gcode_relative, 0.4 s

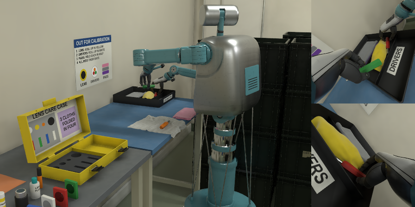R 664 -184 850, 19 4 -98, 83 52 18, 18, tips 15 31 124, 21 63 124, 4 64 125. L 559 47 947, -4 -13 -99, -97 26 0, 10, tips 16 -35 123, 22 -60 125, 4 -61 125. Base. Camera -937 1838 1462, 60 -76 -26, -78 -62 1

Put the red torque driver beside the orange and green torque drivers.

T1 G91 G1 X-0.9 Y0.5 Z5.8 A0.4 B-0.6 C-0.4 S3.1
T2 G91 G1 X0.0 Y0.0 Z0.0 A0.0 B0.0 C0.0 S0.0
T2 M100 (middle) 0.9 1.0 -0.1
